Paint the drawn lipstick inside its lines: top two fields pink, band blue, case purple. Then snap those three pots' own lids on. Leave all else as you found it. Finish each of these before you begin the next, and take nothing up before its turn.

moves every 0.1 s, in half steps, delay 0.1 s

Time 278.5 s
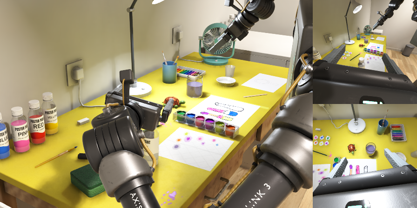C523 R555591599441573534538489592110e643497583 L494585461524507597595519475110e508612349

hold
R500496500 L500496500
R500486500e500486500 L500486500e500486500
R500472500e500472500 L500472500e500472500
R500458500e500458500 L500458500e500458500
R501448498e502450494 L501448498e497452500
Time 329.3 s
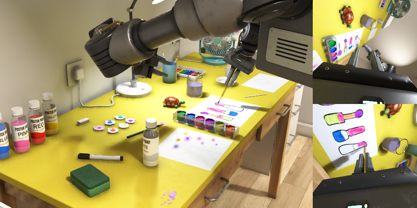C523 R569626592470593518420464548006e645533592 L510604569570547555521414547033e473561471

R521504489
R517504491
R512504492
R507502495
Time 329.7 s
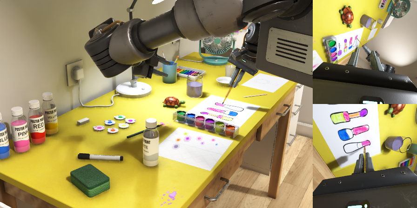C523 R573626590469593518420464548006e647533592 L510604570570547555521414547033e473561471

R504496498
R498490503
R472490513
R450496524
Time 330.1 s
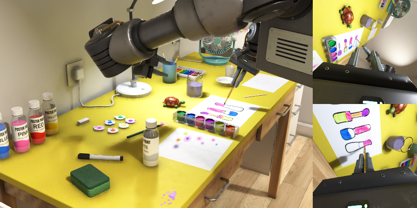C523 R573626589470594518420465548006e648533592 L510604570570547555521414547033e473561471

R455502521
R479504511
R496508502
R503508500
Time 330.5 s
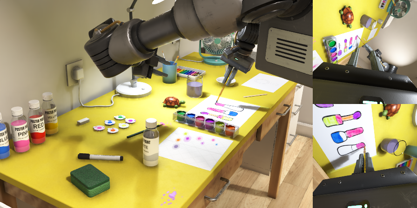C523 R566626593471594518420466548006e641533592 L509604570570546555521414547033e473561471

hold
R502504497
R507504495
R512504492
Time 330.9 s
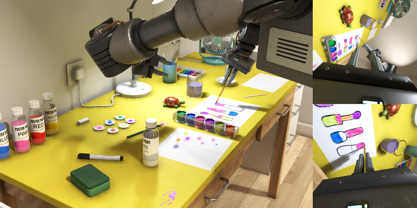C523 R566626593470594518420465548006e642533592 L510604569570547555521414547033e473561471

R517504488
R521502486
R522502485
R521502486
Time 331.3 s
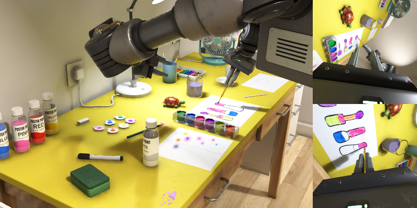C523 R569626591469593518420464548006e644534592 L510604570570547555521414547033e473561471

R521502489
R520502491
R515502494
hold
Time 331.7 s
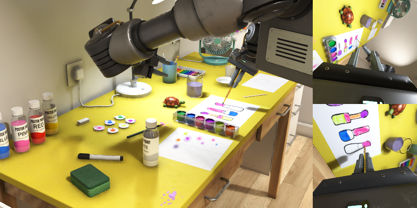C523 R572626589470594518420465548006e647534592 L510604570570547555521414547033e473561471

R503492500
R498480503
R476470527
R460470547
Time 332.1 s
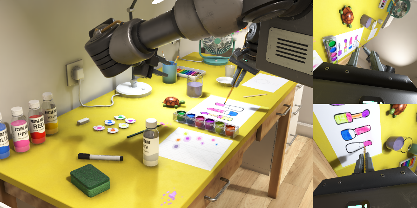C523 R573625589470594518420465548006e648532592 L510604570570547554521414547033e473561471

R464480543
R484492520
hold
hold
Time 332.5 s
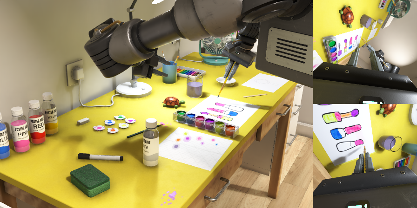C523 R567621596471594517420466548006e644530592 L509604570570547555521414547033e473561471

hold
hold
R483470512
R467442525
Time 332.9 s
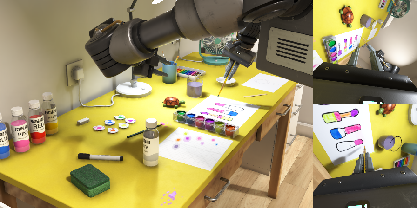C523 R568621596470594518420465548006e644530592 L510604570570547555521414547033e473561471

R451422540
R445428543
R442436548
R442448548
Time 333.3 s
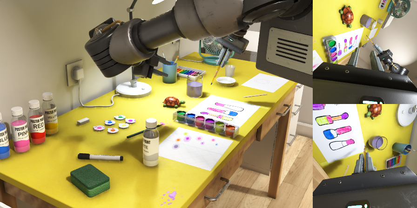C523 R560608602470594518420465548006e638522592 L510604570570547555521414547033e473561471

R442460548
R443472547
R455488538
R469508526
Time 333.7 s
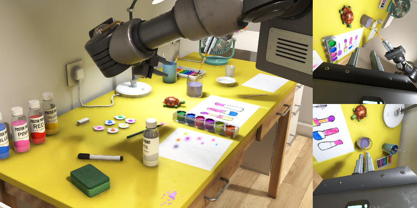C523 R548600612470594517420466549006e626517590 L510604570570547555521414547033e473561471

R486546512
R496582505
R502604501
R500600500
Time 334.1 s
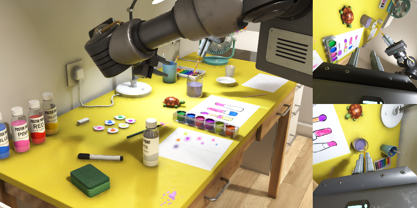C523 R544607615471594517420466548006e621522588 L510604569570547555521414547033e473561471

R498564499
R500526497
hold
R503498500
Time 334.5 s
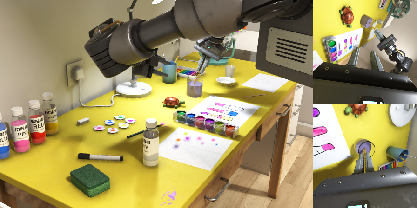C523 R544621615470594518420465548006e619531587 L509604570570547554521414547033e473561471

hold
R493500492
R484500475
R483502479
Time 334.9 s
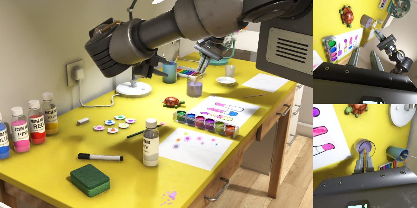C523 R544621615470594518420465548006e619531587 L510604570570547554521414547033e473561471

R494506511
R511504537
R531498545
R531496522
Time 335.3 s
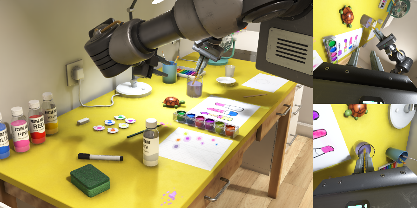C523 R542622616470594518420466548006e617532586 L509604569570546555521414547033e473561471

R515502484
R491502457
R469498452
R469496478
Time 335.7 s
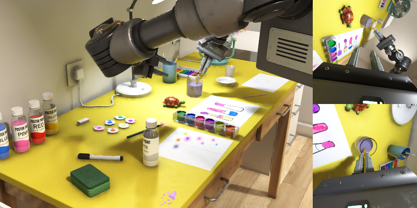C523 R546622615470594518420465548006e620531587 L510604570570547554521414547033e473561471

R485502516
R512504543
R531498545
R532496520
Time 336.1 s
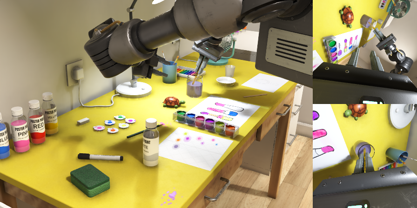C523 R542622616471594518420466548006e617532586 L509604570570546555521414547033e473561471

R514500483
R489502459
R469496455
R469496478
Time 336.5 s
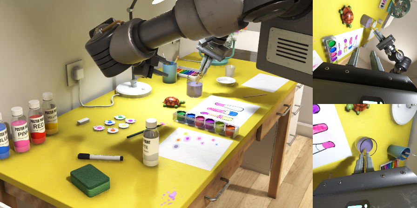C523 R546622615470594518420465548006e620531587 L510604570570547554521414547033e473561471

R485502516
R511504541
R531498545
R528488522
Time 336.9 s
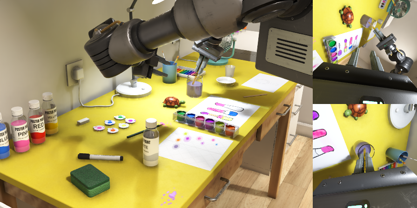C523 R542622616471594518420466548006e617531586 L509604569570546555521414547033e473561471

R506482489
R487464472
R486436479
R495412493
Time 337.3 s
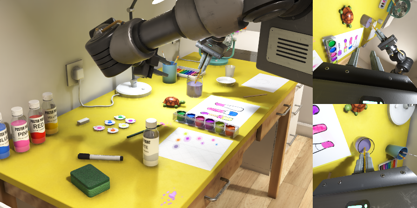C523 R545618616470594518420465548006e620529587 L510604570570547554521414547033e473561471

R500404500
R500424484500498500500
R492464455500496500500
R484498424500494500500
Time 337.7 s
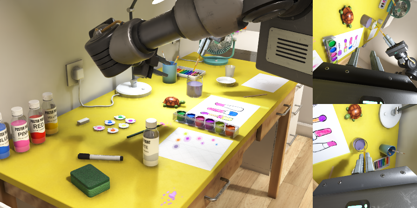C523 R544602615470594518420465548006e622518589 L510604570570547554521414547033e473561471

R476516402500494500500
R476522392500492500500
R477526387500492500500
R477526387500492500500
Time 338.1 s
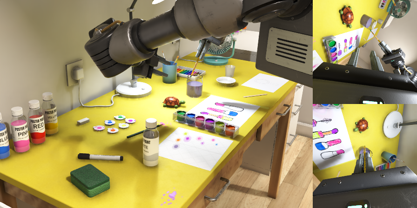C523 R540603597469594517418465544006e619519588 L510604570570547554521414547033e473561471

R477528387500492500500
R475528386499492502500
R475530386499492502500
R475532386500492500500
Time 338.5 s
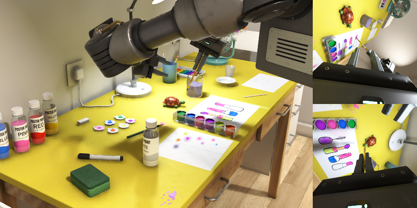C523 R535608575468593515415464540006e612523585 L510604570570547554521414547033e473561471

R476532389500492500500
R477534390500492500500
R477534387500492500500
R477538387500492500500
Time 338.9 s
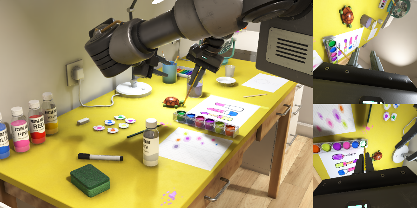C523 R530615554467593514414464535006e600529578 L510604570570547555521414547033e473561471

R477538387500494500500
R479536401500494500500
R483528425
R492524458
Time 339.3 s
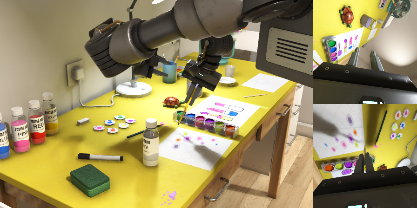C523 R525622532466593512412464531006e587536566 L510604570570547554521414547033e473561471

R498522483499498502500
R501518496
hold
R500502500
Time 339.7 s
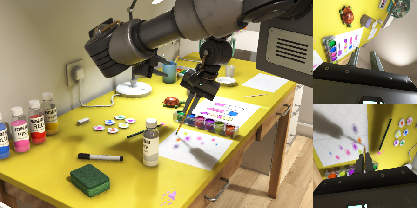C523 R524626526466593511412464530006e585540563 L510604570570547555521414547033e473561471

hold
hold
R498494499
R498488496
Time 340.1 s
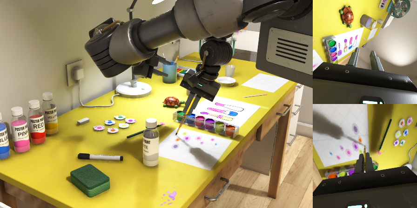C523 R524626526466593512412464530006e585540563 L510604569570547555521414547033e473561471

R497496495
R498510493
R498512496
R498502499
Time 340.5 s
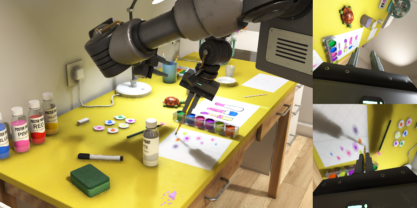C523 R524626525466593511412464530006e584539562 L510604570570547555521414547033e473561471

R498490499
R500480503
R514474521500502500500
R531474542500504500500
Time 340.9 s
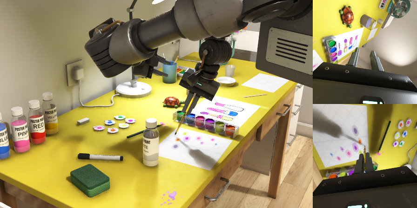C523 R524625525466593511412464530006e584538562 L509604570570547555521414547033e473561471

R546472562500506500500
R551470574500506500500
R555468579501506498500
R553470575500506497500
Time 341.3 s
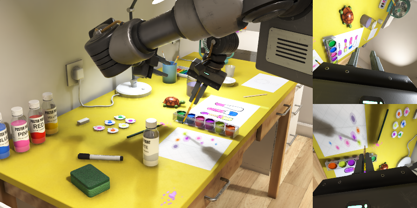C523 R531619536466593513413464533006e592534571 L510604570570547555521414547033e473561471

R541474561
R528482542500504500500
R514492521
hold
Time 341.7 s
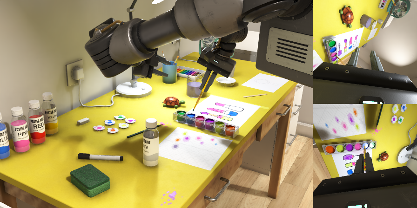C523 R540614548467593513414464536006e603529579 L510604570570547555521414547033e473561471

hold
hold
hold
R488512506
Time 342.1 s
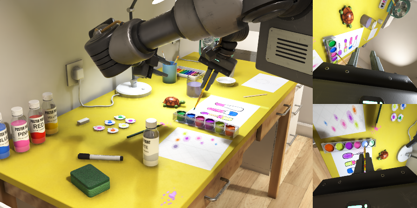C523 R540614549467593514414464536006e604529580 L509604570570547555521414547033e473561471

R476524511
R478544508
R489552504
R498540499
